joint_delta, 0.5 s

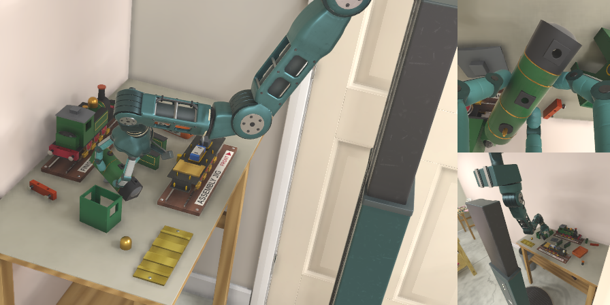R joints -21 20 78 -36 -108 -45, 519 87 75, 35 0 -94, 40 91 15, 50, tips 0 -37 152, 27 16 151, -27 16 151. Torso joints 833. Base. Camera 11 1374 1013, 15 -84 -52, -96 -25 12

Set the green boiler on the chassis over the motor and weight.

R514349733593466914485t500519494i491486495m510485494 B500500500
